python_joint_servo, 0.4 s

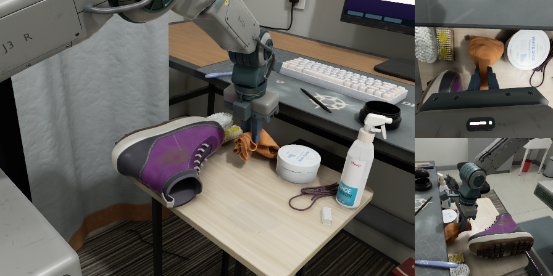R joints -80 65 25 62 -28 45 10, 30 699 636, -4 24 -97, 99 12 -1, 14. Torso joints 317. Camera 480 76 1040, -60 64 -48, 71 71 5
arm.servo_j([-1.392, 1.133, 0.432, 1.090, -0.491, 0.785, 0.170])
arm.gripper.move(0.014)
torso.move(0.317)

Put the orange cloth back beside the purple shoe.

arm.servo_j([-1.417, 1.235, 0.413, 1.006, -0.502, 0.757, 0.165])
arm.gripper.move(0.008)
